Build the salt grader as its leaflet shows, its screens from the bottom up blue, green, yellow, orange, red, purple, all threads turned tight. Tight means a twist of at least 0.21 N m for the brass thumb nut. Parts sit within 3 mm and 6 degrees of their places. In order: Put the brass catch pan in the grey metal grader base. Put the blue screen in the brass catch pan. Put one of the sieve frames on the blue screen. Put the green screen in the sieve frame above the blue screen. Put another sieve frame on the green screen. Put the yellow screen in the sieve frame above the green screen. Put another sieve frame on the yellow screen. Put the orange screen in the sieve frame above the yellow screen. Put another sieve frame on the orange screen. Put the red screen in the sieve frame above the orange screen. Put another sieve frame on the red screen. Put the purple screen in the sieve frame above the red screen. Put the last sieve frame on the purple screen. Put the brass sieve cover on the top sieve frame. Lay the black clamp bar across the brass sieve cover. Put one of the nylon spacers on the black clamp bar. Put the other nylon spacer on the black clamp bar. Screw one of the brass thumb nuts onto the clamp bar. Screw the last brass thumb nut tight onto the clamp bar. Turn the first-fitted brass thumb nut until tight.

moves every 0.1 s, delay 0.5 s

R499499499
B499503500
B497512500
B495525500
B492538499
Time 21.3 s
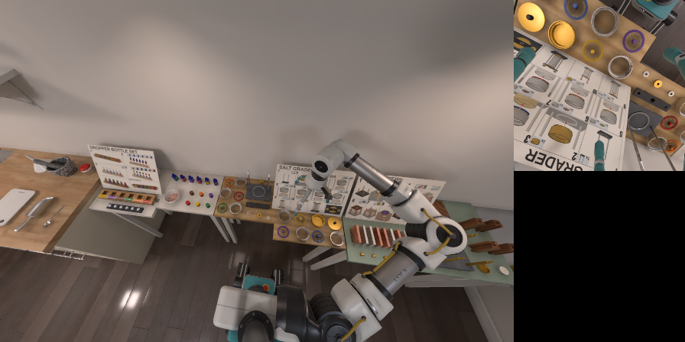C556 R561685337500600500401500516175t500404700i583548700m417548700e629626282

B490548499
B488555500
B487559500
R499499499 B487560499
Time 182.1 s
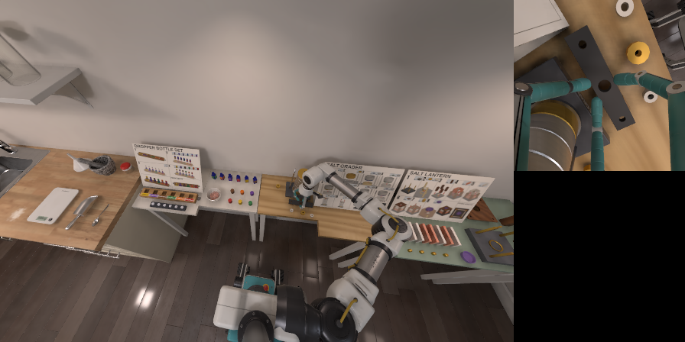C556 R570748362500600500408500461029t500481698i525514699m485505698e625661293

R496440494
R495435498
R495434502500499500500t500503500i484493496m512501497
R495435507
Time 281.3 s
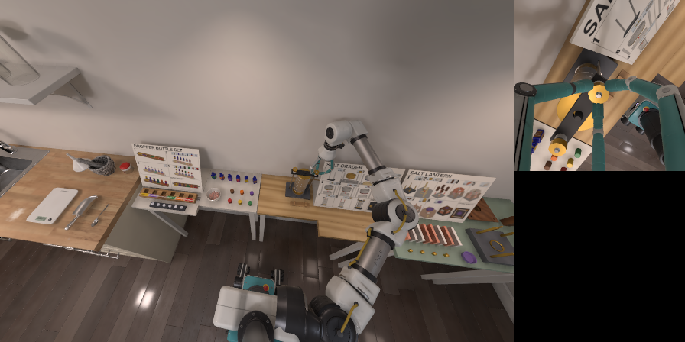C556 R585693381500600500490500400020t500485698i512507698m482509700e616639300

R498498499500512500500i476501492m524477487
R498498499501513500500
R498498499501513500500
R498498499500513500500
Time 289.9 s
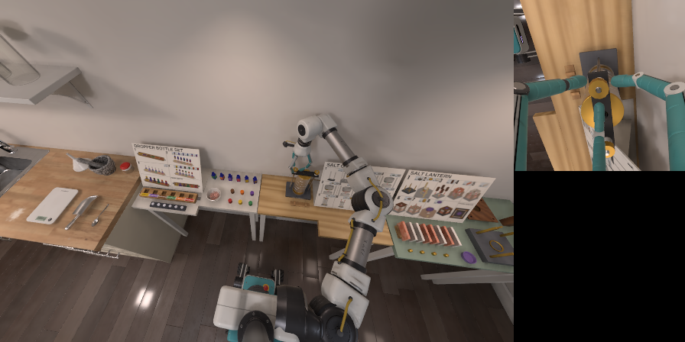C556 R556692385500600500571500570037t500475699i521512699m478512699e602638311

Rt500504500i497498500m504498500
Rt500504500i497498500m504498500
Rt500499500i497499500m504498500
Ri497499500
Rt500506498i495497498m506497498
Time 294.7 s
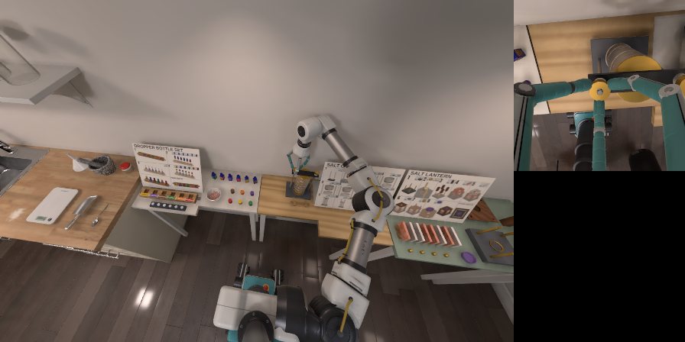C556 R556693385500600500576500435024t500482698i516510699m484509699e602638310

Rt500498500i501501500m497502500
R498499499500495500500i502501500
R498500500500475500500t500498500
R498500500500453499500t500501501i499499501m502499501
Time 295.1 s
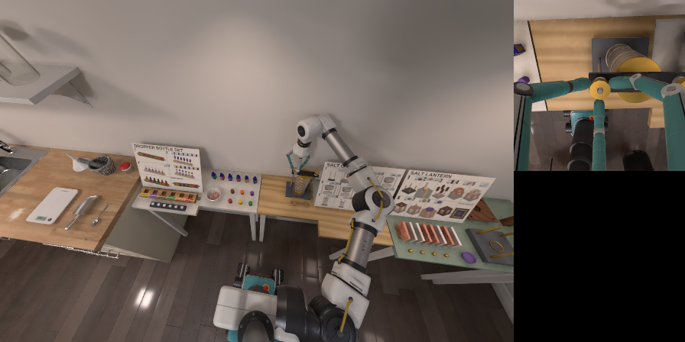C556 R556692385500600500578500437028t500479699i518511699m483510699e602637310

R499500500500438499500t500503501i497498501m504498501
R498500500500437500500m504498500
R499500500500455500500t500505500i495497500m504498500
Rt500504499i494496498m508496498
Rt500510496i486492494m517492494
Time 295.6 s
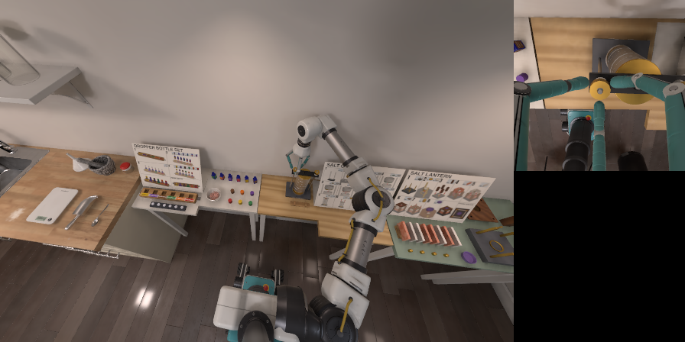C556 R556693385500600500588500452033t500477699i520512699m480511699e602638311

Rt500516494i479488491m525488490
Rt500518493i478487490m528488488
R499498500500502500500i478486490m528488488
R499498500500510500500
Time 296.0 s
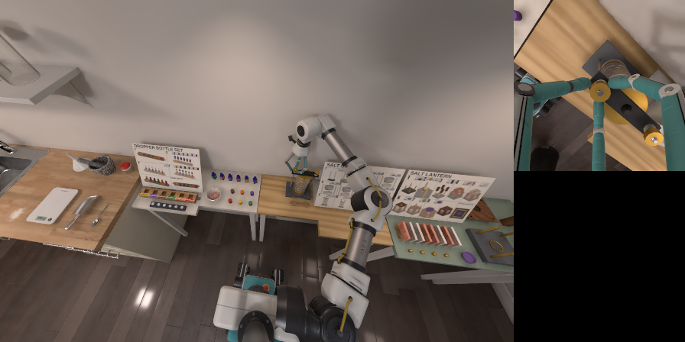C556 R556693385500600500598500517024t500482700i516509700m482508700e601638311

R499498500500519500500t500516494m528489489
R499498500501525500500
R499498500501526500500
R500498501501524500500i475489490m525485489
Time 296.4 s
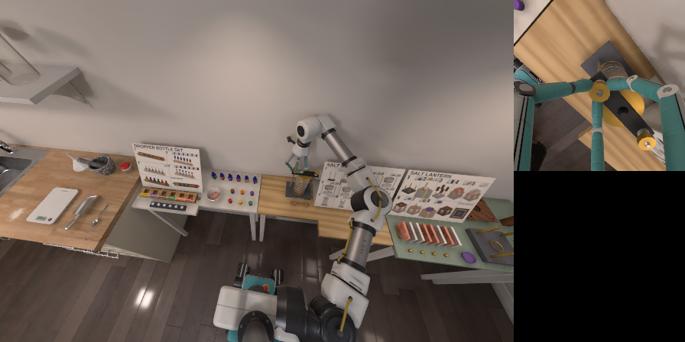C556 R556693385500600500598500519021t500484698i514509699m483506699e601638311

R500498501500522500500i474491490m524483489
R500498500500520500500i474493490m524481488
R499498500500517500500i474495490m523480488
R500498500500515500500i474497490m522478488
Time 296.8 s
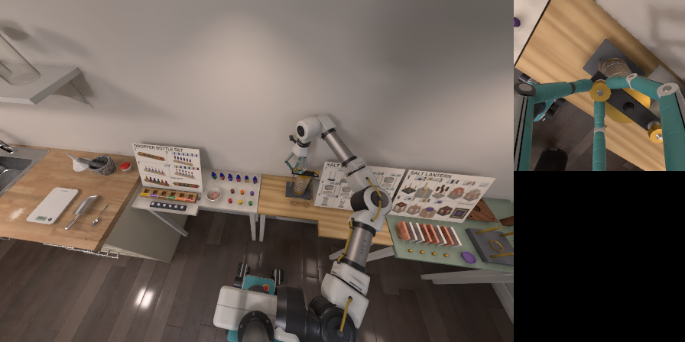C556 R556693385500600500600500493021t500484698i516506699m485510699e601638311

R500498500501514500500
R500498499501514500500t500515495i473499491m521476488
R499498499501513500500
R499498499500510500500i473501491m520474488
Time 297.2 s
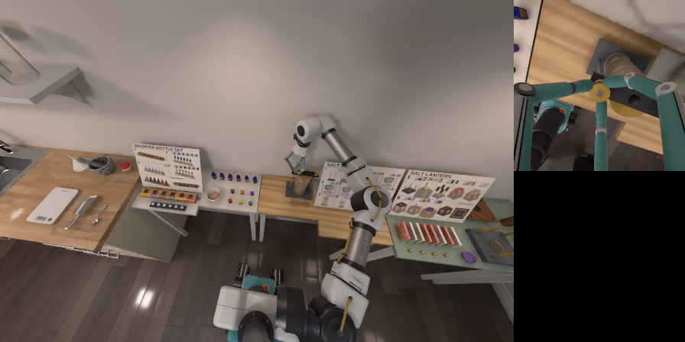C556 R556693385500600500595500469020t500485697i515503698m486512699e601638311

R499498499500507500500
R499498499500505500500i472502491m520473488
R499498499500505499500
R499498499500505499500
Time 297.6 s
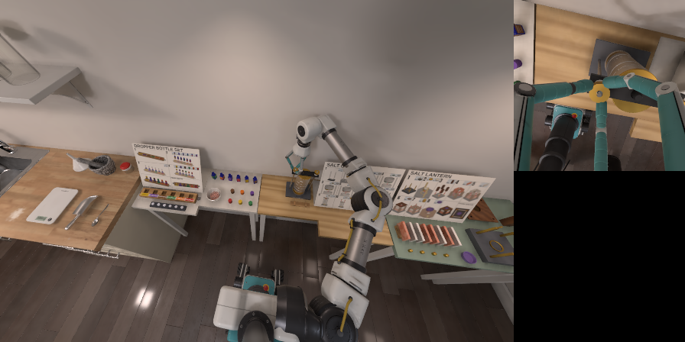C556 R556693386500600500589500454019t500485697i514503698m485511699e602638311

R498498498500505500500
R498498498500504500500
R498498498500504500500i474501491
R498498498500505500500
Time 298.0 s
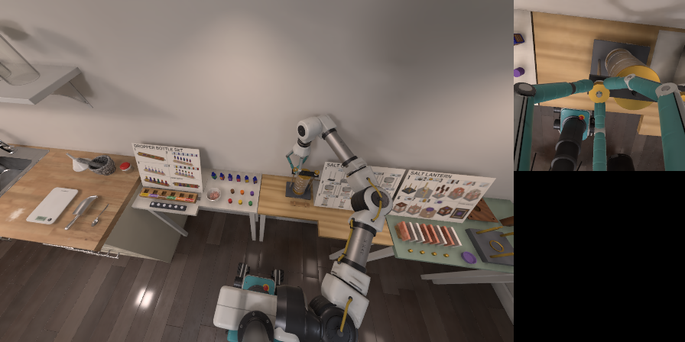C556 R556693386500600500585500447020t500485697i513505698m483509699e601638311

R498498498501505500500
R499498498501505500500
R498498498500505500500
R498498498500507500500
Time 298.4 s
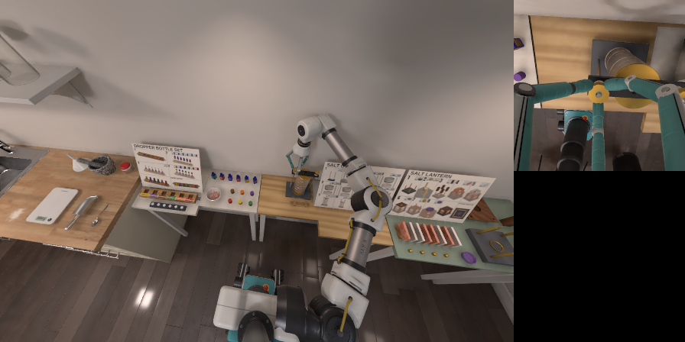C556 R556693385500600499582500443020t500485697i512506698m482508700e601638311

R498498498500509500500
R498498498500509500500i475500491m524476487
R498498498500507500500
R498498498500506500500
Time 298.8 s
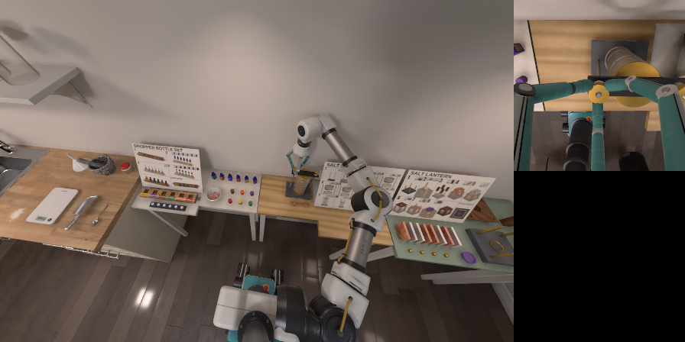C556 R556693386500600500579500438020t500485697i512507698m482508700e601638311

R498498498501505500500
R498498498501505500500
R498498498500505500500t500514496i476501492m525477487
R498498498500508500500
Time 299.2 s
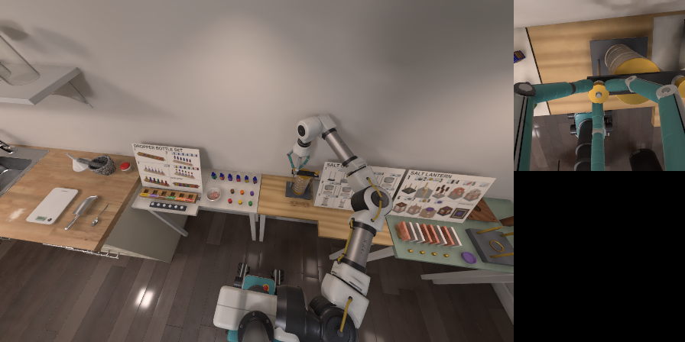C556 R556693385500600500572500430020t500485697i512507698m482508700e601638311

R498498498500510500500
R498498498500512500500
R498498498500513500500
R498498498500513500500
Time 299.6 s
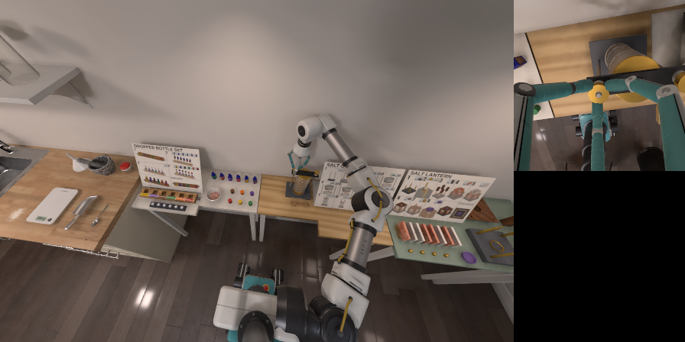C556 R556693385500600500568500427020t500485698i512507698m482507700e601638311

R498498498500513499500
R498498498500513499500
R498498499500513500500
R498498499501510500500
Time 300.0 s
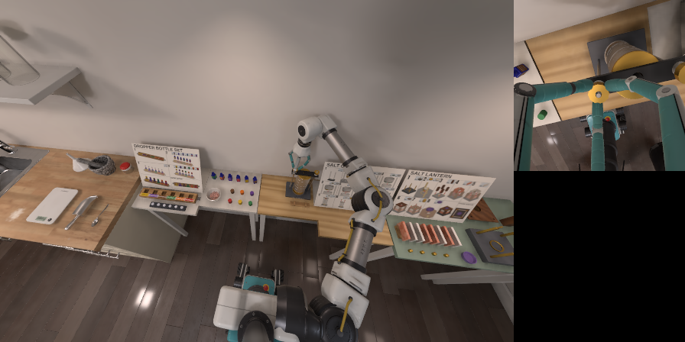C556 R556693385500600500558500418020t500484698i512508698m482508699e601638311

R498498499501507500500
R498498499500505500500i477501492m525477486
R498498499500505500500
R498498499500505500500
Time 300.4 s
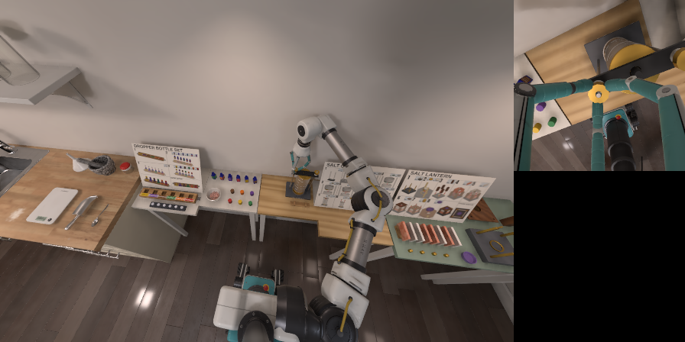C556 R556693385500600500543499410020t500484698i512508698m482508700e601638311

R498498498500505500500
R498498499500505500500
R498498499500505500500
R498498499500505500500
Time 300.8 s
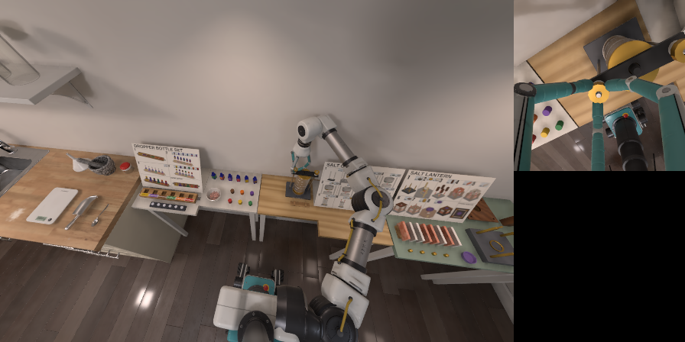C556 R556693385500600500537500407020t500485698i512508698m482508699e601638311

R498498498500505500500
R498498498500505500500i478501493m525476486
R498498499501505500500
R498498499501504500500
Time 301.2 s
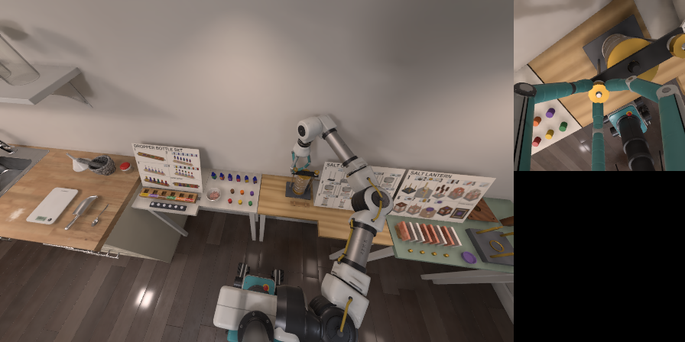C556 R556693385500600500532500405020t500485698i512508698m482508699e601638311

R499498499500504500500
R499498499500505500500
R498498499500505499500
R498498499500505499500
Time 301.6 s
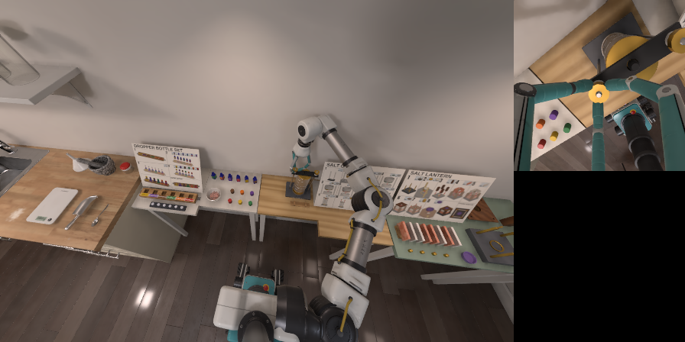C556 R556693385500600500527500404020t500485698i513508698m482508699e601638311

R498498499500505500500
R499498499500508500500
R499498498500511500500
R499498498500513500500e500497500
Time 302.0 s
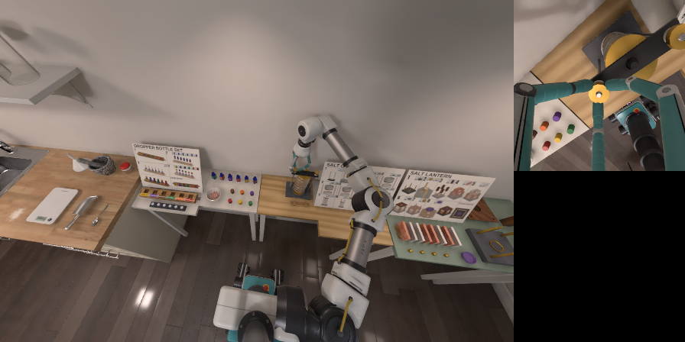C556 R556693385500600500523500403020t500485698i512508698m482508699e602638311

R499498498500513500500
R499498498501513500500
R499498499501512500500t499514495i479501493
R499498499500510500500
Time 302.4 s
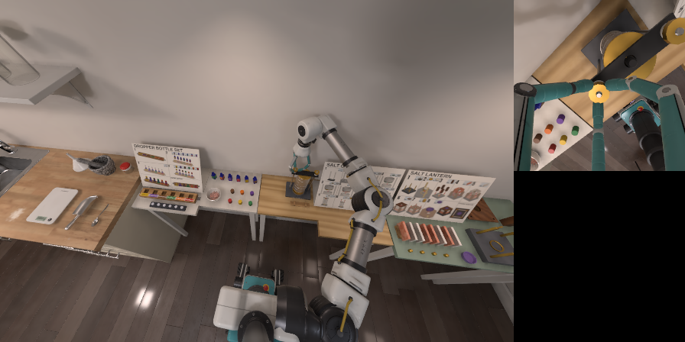C556 R556693385500600500515500401020t500485698i513508698m482508699e601638311

R499498499500508500500
R499498499500506500500
R499498499500505500500
R499498499500505500500
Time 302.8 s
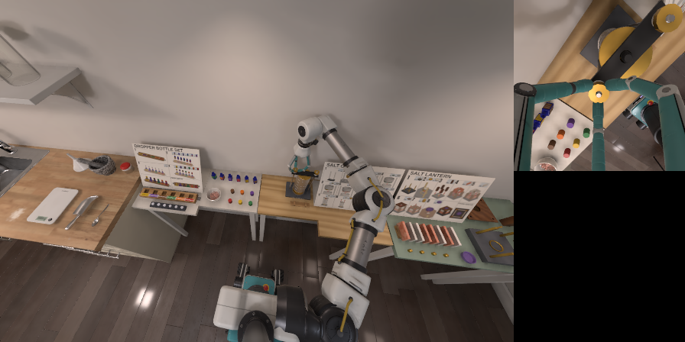C556 R556693385500600500499500400020t500485698i513507698m483508699e602637310

R499499499500499500500
hold
Rt499514496i478503494m524474486
hold
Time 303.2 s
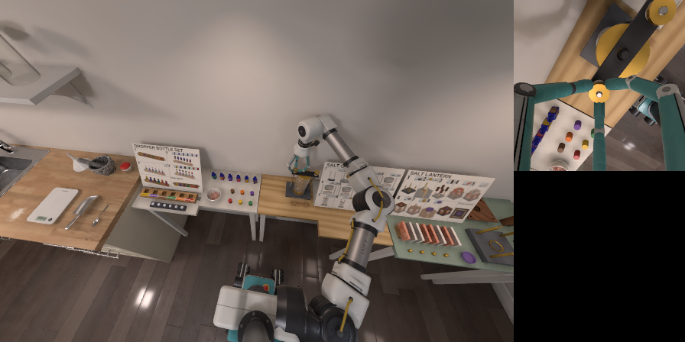C556 R557693385500600500491500400020t500485698i513507698m484510699e602637310

hold
Rt499516495i475501492m530471482
Rt499518493i473500490m532469480
Rt499518493m529470481
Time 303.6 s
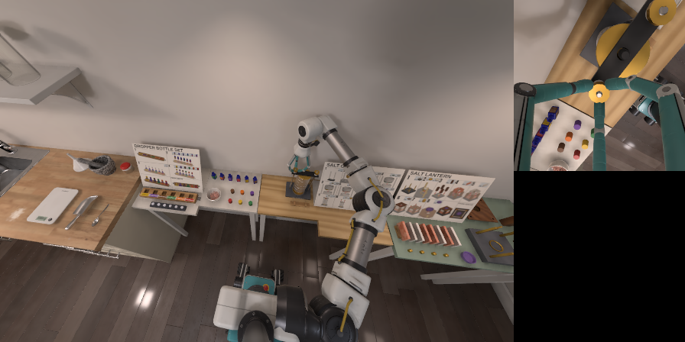C556 R557693385500600500494500400020t500485698i513507699m484510699e602637310

Rt499518493m529470482
Rt499518494i473501491
Rt499518494
Rt499518494
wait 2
R499498499500504500500t499517494i474503492m527470483
R499498499500508500500t499516495i476503492m526471484
R499498499500511500500t499515495m525472485
R499498499500513500500t499515495i477503493
R499499499500499500500t499514495m524472485
Rt499514495i477504493
hold
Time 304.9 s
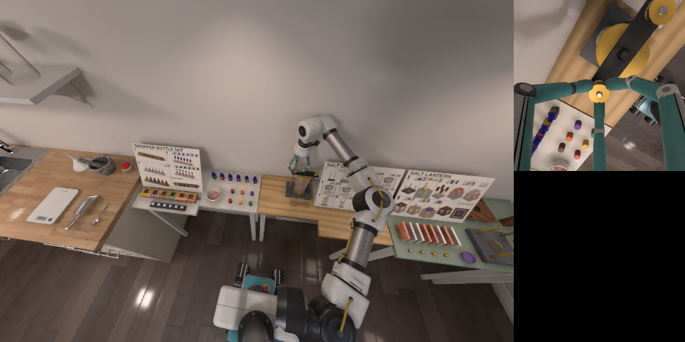C556 R557693385500600500490500401020t500485698i513507698m484510699e602638310

hold
hold
hold
Rt499517494i474502491m527470483
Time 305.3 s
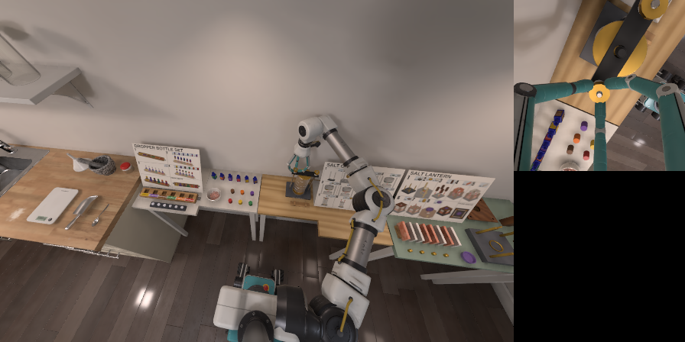C556 R557693385499600500488499401020t500485698i514506698m484510699e602638310

Rt499518494i473502491m528469483
Rt499518494i472502491
Rt499518494m527468482
hold
Ri472504491
hold
hold
R499498499500504500500t499517494i474503492m526469483
R499499499500508500500t499516494i475503492m525470484
R499499499500511500500t499515495i476504493m524471485
R499499499500513500500
R499499499500500500500
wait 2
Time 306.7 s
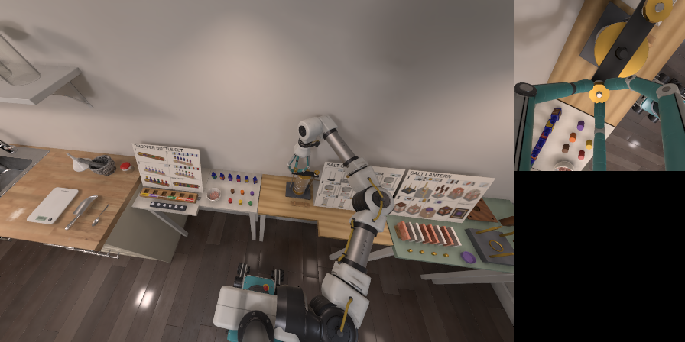C556 R557693385499600499486499401020t500485698i514506698m484510699e602638310

hold
hold
Rt499514495i477505493m522471486
Rt499517494i473503491m526468483
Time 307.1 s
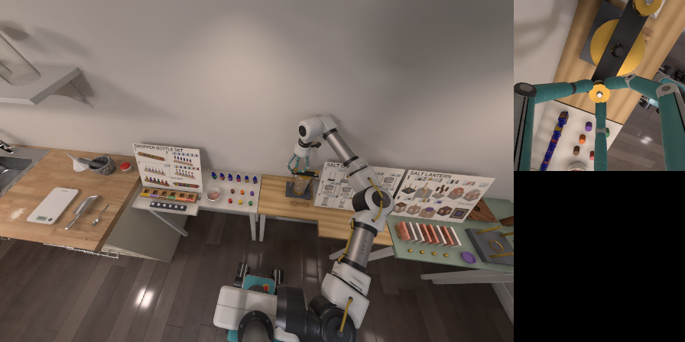C556 R557693385499600499480499402020t500485698i514506698m484511699e602638311

Rt499518494i472503491
Rt499518494m526467483
Rt499518494i472504491
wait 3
R499498499500499500500t500509497i488499496m515485493
R499498499500497500500t500501500i500500501m500500501
R499497499500496500500t500499500i501501500m499500500
R499495499500496500500i500501500
R498487498m500499499
R498477497t500499500i501501500m499500500
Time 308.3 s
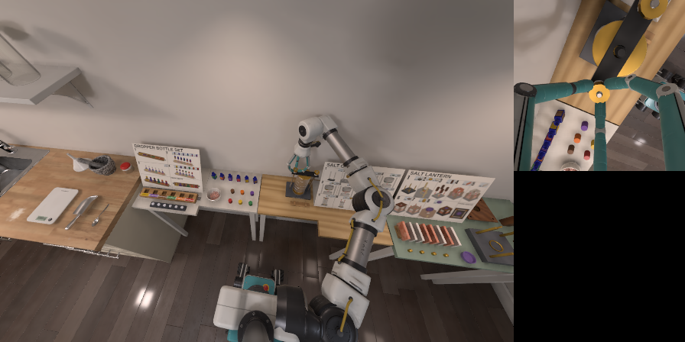C556 R557693385499600499484499401020t500485698i514505698m484511699e602638311

R497472492t500491500i507506500m494502499
R496473484501501499500t500485501i513509501m489505500
R493479470501502499500t500485501i514509501m488506500
R491484456500503499500t500490501i509506500
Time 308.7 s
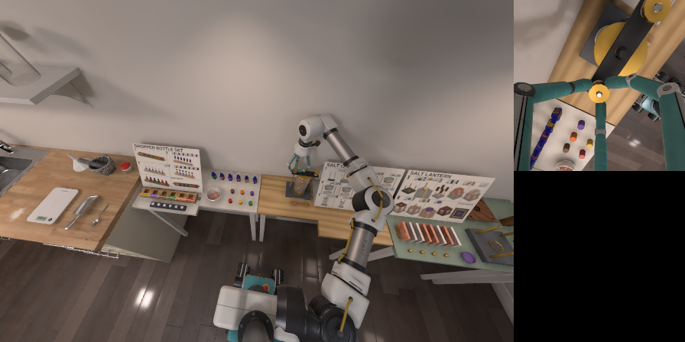C556 R557691385499600499488499401024t500483698i515506699m482512700e602637310

R490490448500503500500e527488477
R491492448500504500500m499500500e526488476
R492495455e521492480
R493497465499502500500
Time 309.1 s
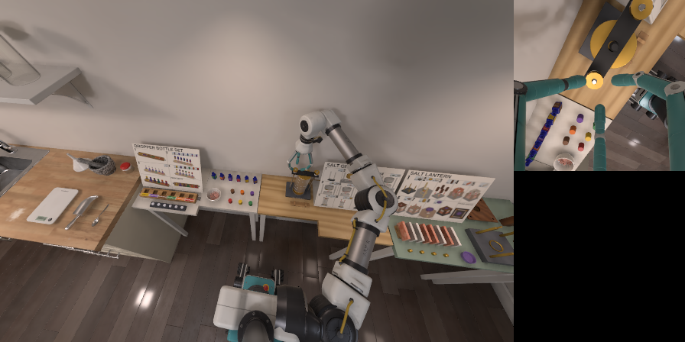C556 R555682378500600500487500401054t500467699i529516700m471518699e604633308

R495498481499501500500
R497498492
hold
R498499499
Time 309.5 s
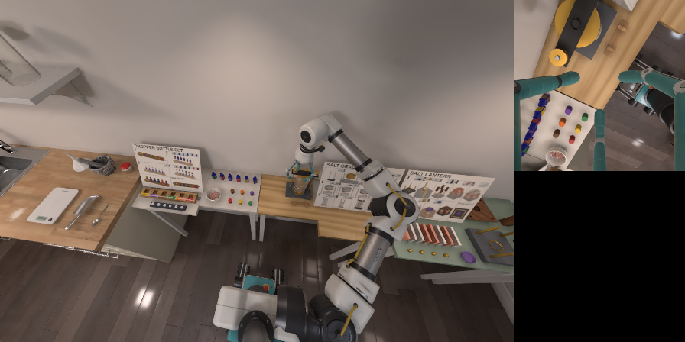C556 R553680363500600501483501402059t500464699i531518699m469518699e613629300

hold
hold
hold
hold
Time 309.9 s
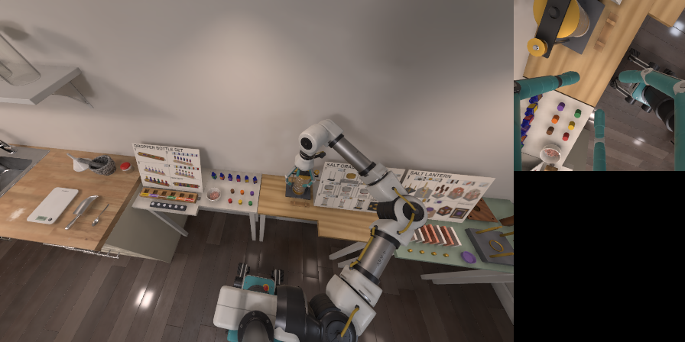C556 R552680358500600501482501402059t500464699i531518699m469518699e615629299

hold
hold
hold
hold
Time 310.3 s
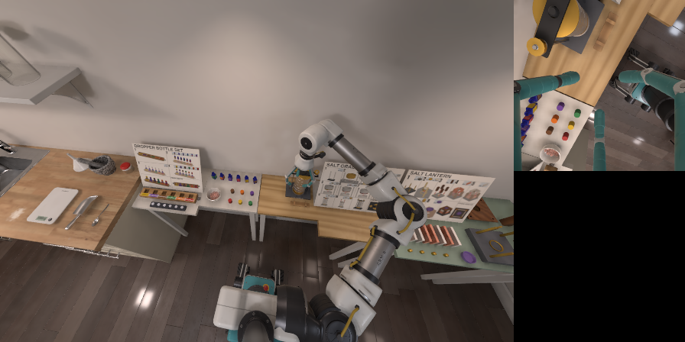C556 R552680358500600500482500402059t500464699i531518699m469518699e615629299

hold
hold
hold
hold
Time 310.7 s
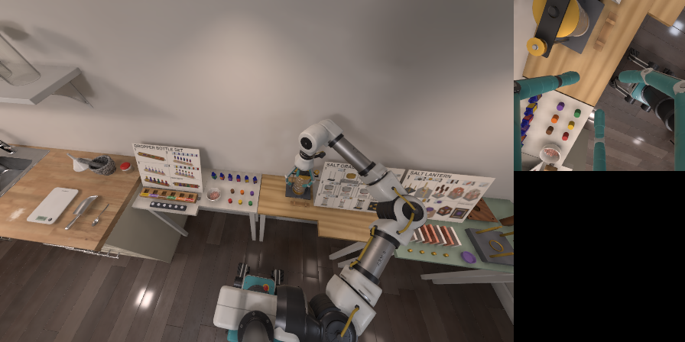C556 R552680358500600500482500402059t500464699i531518699m469518699e614629299

done
